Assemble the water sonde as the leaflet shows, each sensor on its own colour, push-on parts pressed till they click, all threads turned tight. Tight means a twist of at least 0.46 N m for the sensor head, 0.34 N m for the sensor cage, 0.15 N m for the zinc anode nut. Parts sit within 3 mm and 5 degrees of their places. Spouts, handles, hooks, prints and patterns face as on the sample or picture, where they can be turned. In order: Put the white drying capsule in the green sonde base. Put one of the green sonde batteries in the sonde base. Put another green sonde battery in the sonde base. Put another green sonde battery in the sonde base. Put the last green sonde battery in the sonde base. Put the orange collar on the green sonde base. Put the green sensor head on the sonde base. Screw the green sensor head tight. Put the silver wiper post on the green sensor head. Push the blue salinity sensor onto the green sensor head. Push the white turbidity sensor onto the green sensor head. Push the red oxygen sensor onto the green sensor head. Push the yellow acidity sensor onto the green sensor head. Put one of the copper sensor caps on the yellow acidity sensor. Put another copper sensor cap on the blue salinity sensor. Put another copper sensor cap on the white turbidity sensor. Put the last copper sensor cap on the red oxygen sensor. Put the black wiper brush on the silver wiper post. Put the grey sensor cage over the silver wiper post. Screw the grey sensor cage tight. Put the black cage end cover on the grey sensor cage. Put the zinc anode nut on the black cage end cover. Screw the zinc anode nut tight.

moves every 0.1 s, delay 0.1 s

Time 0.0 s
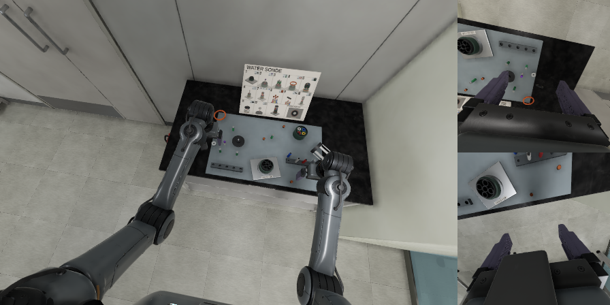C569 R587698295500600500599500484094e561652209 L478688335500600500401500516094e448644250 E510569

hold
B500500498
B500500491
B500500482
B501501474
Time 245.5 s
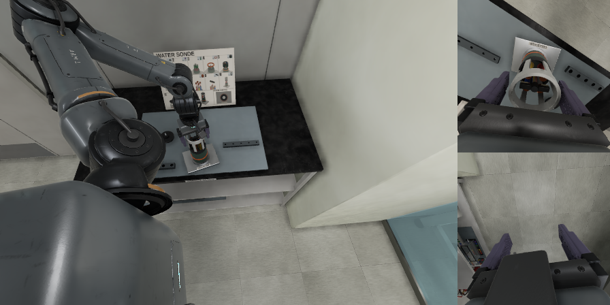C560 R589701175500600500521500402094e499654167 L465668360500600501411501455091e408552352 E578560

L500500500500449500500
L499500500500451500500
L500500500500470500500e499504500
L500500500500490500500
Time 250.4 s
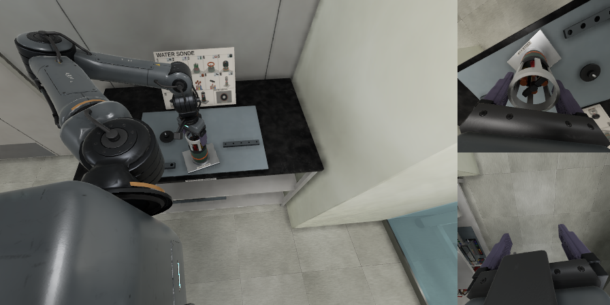C560 R589701175500600500521500402094e499654167 L465668360500600500419500559076e399568347 E578560

L501501500500551500500e502495502
L501502500500550500500
L501502500500551500500e504496503
L501502500500551500500
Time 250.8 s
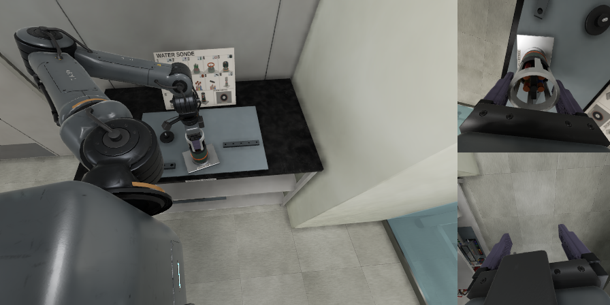C560 R589701175500600500521500402094e499654167 L465668360500600500494500600076e400565348 E578560

L501502500500551500500
L501503500500551500500e503494503
L501503500500551500500
L501503500500551500500e504498503
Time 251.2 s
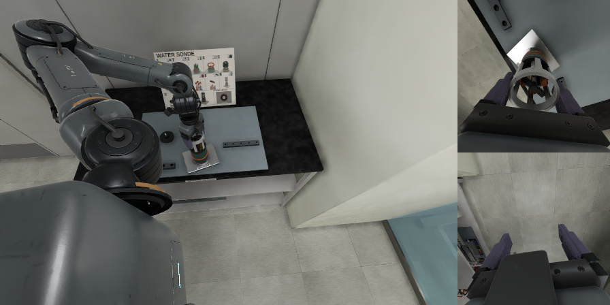C560 R589701175500600500521500402094e499654167 L465668360500600499558500581076e402563349 E578560

L501503500500551500500
L501504500500551500500
L501504500500551500500e505495504
L501504500500551500500e503497503
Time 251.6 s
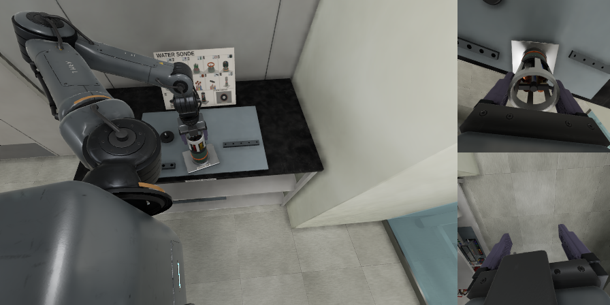C560 R589701175500600500521500402094e499654167 L465668360500600499598501517076e403560350 E578560

L501505501500551500500e506498504
L501505501500550500500e506495504
L501505501500550500500e506496504
L501505501500551500500e506496504
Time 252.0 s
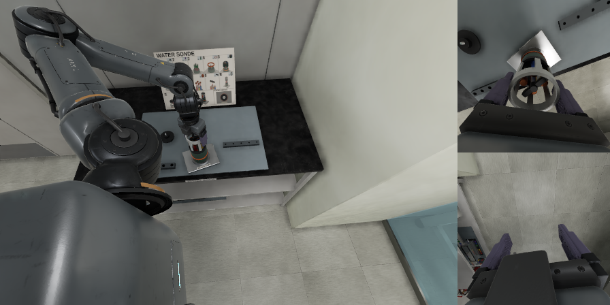C560 R589701175500600500521500402094e499654167 L465668360499600500583500444076e405558350 E578560

L502506501500551500500e505497504
L502506501500551500500e505497504
L502506500500551500500e506496504
L502506500500551500500e506496504
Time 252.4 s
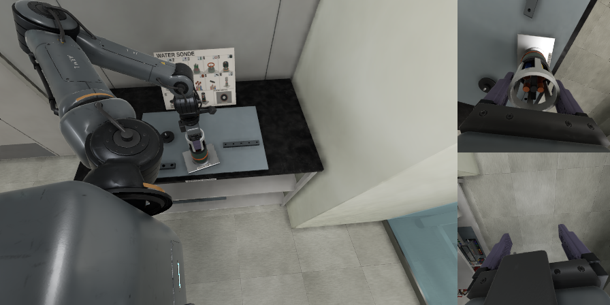C560 R589701175500600500521500402094e499654167 L465669360499600500519500402076e406556351 E578560

L502507500500549500500e505497504
L502507500500541500500e505498504
L502507500500531500500
L502507500500518500500
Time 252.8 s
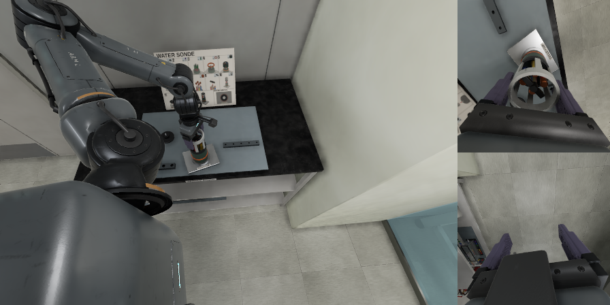C560 R589702175500600500521500402094e499654167 L465669360499600501455500411076e407554351 E578560

hold
hold
L502507500500505500500
L502507500500507500500
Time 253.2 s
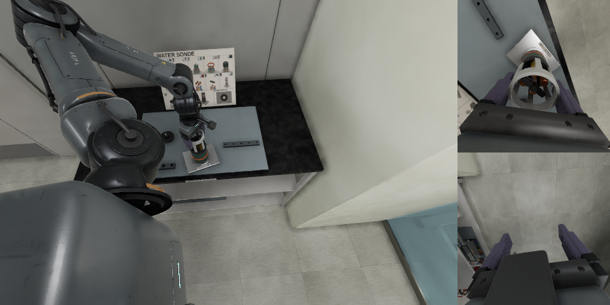C560 R589701175500600500521500402094e499654167 L465669360500600501446500416076e407553351 E578560

hold
L502507500500503500500
hold
hold
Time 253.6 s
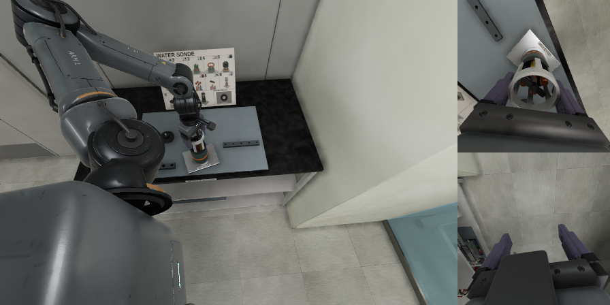C560 R589701175500600500521500402094e499654167 L465669360500600501443500418076e408553352 E578560

L502507500500504500500
L502507500500506500500
L502507500500506500500
hold
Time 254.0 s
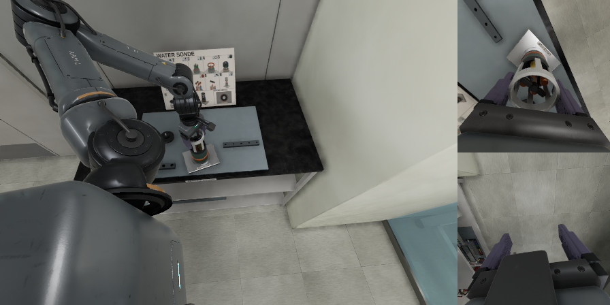C560 R589701175500600500521500402094e499654167 L465669360500600501440500420076e408553352 E578560

hold
L502507500500505500500
L502507500500506500500
L502507500500506500500
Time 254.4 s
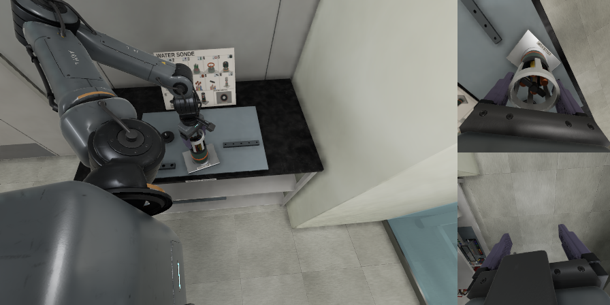C560 R589701175500600500521500402094e499654167 L465669360500600501438500421076e408553352 E578560

hold
hold
L501503500500502500500
L501500500500500500518
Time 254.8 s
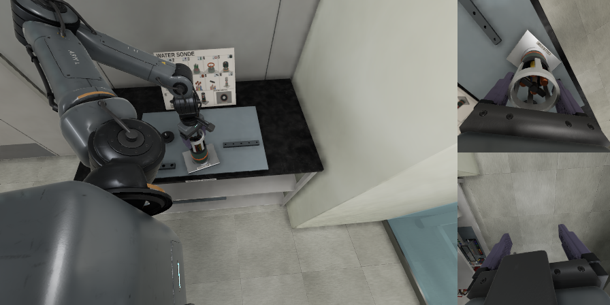C560 R589701175500600500521500402094e499654167 L465669360500600501437500422076e408553352 E578560

hold
hold
hold
L500500500
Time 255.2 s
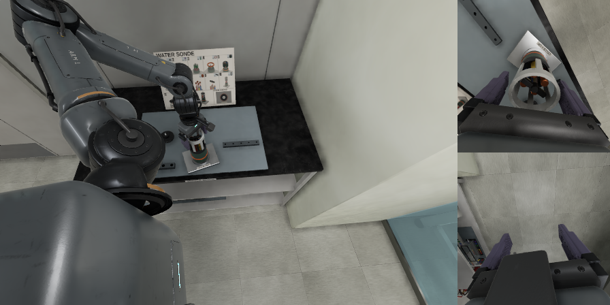C560 R589701175500600500521500402094e499654167 L465668360500600501437500422094e408552352 E578560

hold
L500498500
L500487500
L499475501500499500500e489493489
L494469504500495500500e484491484
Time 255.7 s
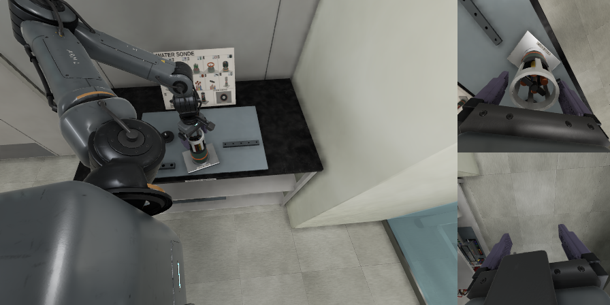C560 R589701175500600500521500402094e499654167 L465666360500600501437500422094e407551351 E578560

L489471507500490500460e484489482
L481484513500486500460e486491483
L474498517500483500460e487496485
L472506519500482500500e489499488
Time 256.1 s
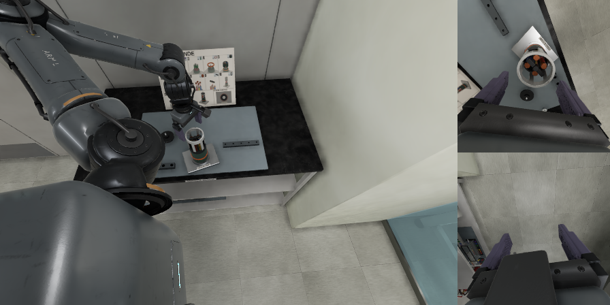C560 R589701175500600500521500402094e499654167 L460655364500600501448500414094e400547343 E578560

L472509518500482500500e491501490
L473512518500482500470e493503493
L473514518500482500500e494504495
L474515518501482500500e496505497
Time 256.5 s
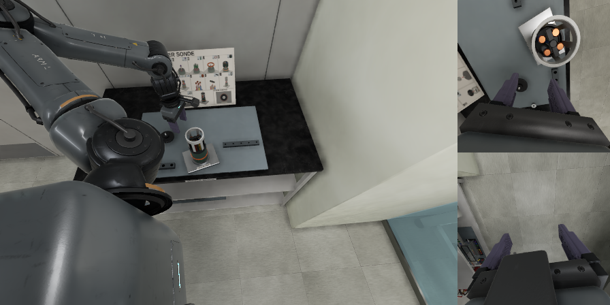C560 R589701175500600500521500402094e499654167 L446659373500600500478500403054e395548338 E578560

L474516517501482500500e496508498
L475517516500482500500e497511500
L476518516500482500500e497513501
L477520515500482500500
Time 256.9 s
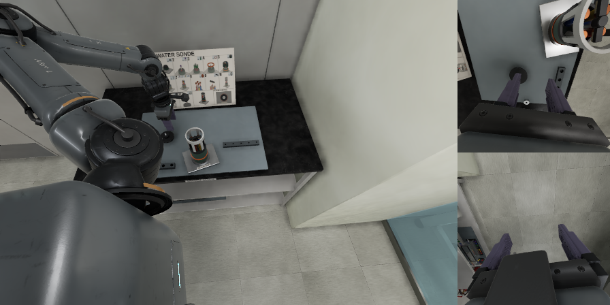C560 R589701175500600500521500402094e499654167 L436666379500600500502500400050e394551338 E578560

L477522515500482501500
L479524514501482501500
L481524513501483500500
L482526512500483500500e501520505
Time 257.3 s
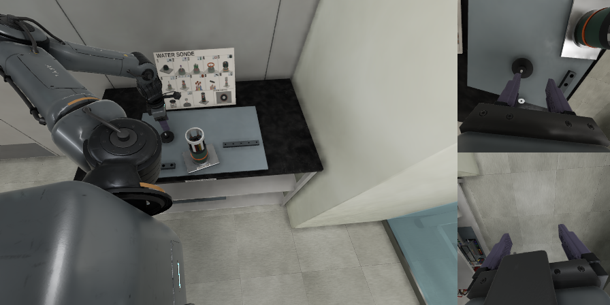C560 R589701175500600500521500402094e499654167 L425676386499600500530500405050e394557340 E578560

L484528511500482500500e501524505
L488529508500482500500
L491530506500483500500
L494526504501486500500
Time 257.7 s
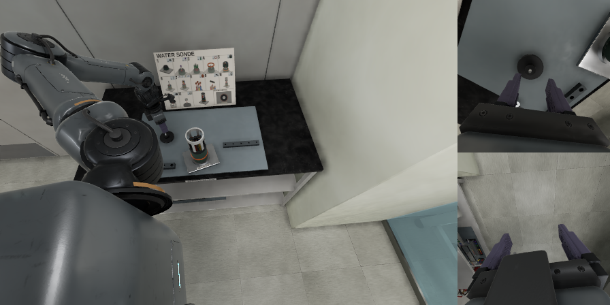C560 R589702175500600500521500402094e499654167 L418688390499600499555500416050e395567342 E578560

L497519502501490500500
L499510501500495500500
L500503500500498500500
hold
